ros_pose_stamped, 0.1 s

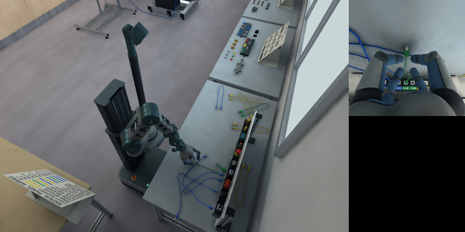R 443 -16 47, 57 6 -82, 50 77 40, 32, tips 0 -26 157, 26 0 157, 0 25 157, -25 0 157. Base. Camera 589 -611 1385, -27 53 -81, 90 44 -1
pose: {position: {x: 0.4427, y: -0.0156, z: 0.0465}, orientation: {x: 0.317, y: 0.900, z: 0.128, w: 0.269}}
gripper: {position: 0.0320}
thumb: {thumb_x: 0.0000, thumb_y: -0.0257, thumb_z: 0.1570}
index: {index_x: 0.0260, index_y: 0.0000, index_z: 0.1573}
middle: {middle_x: 0.0000, middle_y: 0.0254, middle_z: 0.1570}
ring: {ring_x: -0.0253, ring_y: 0.0000, ring_z: 0.1574}
base: {forward: 0.0000, left: 0.0000, turn_left: 0.000}

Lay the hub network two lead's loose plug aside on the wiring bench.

pose: {position: {x: 0.4446, y: -0.0164, z: 0.0323}, orientation: {x: 0.320, y: 0.903, z: 0.122, w: 0.258}}
gripper: {position: 0.0322}
thumb: {thumb_x: 0.0000, thumb_y: -0.0249, thumb_z: 0.1570}
index: {index_x: 0.0261, index_y: 0.0000, index_z: 0.1572}
middle: {middle_x: 0.0000, middle_y: 0.0257, middle_z: 0.1571}
ring: {ring_x: -0.0254, ring_y: 0.0000, ring_z: 0.1573}
base: {forward: 0.0001, left: 0.0000, turn_left: 0.000}
